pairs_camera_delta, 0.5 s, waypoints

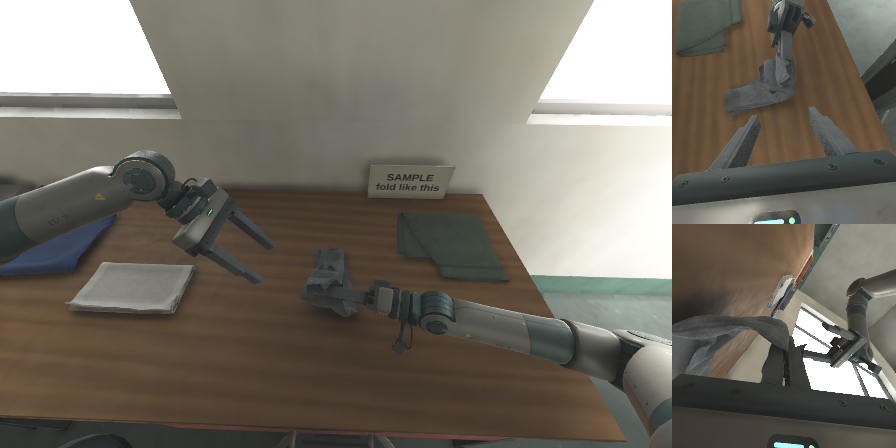R -38 154 588, -96 -13 24, -18 -37 -91, 4. L -163 80 548, 57 62 54, -12 72 -69, 80. Base. Head 2 46. Camera 1445, 0 -69 -72

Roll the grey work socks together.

R: position x=-3 y=+1 z=-1 rotation rx=-15.8 ry=-2.3 rz=+3.8 grip=-4 | L: position x=+0 y=+0 z=+0 | base forward=+0 left=+0 turn_left=+0.0 | head pan=+0.2 tilt=+0.0
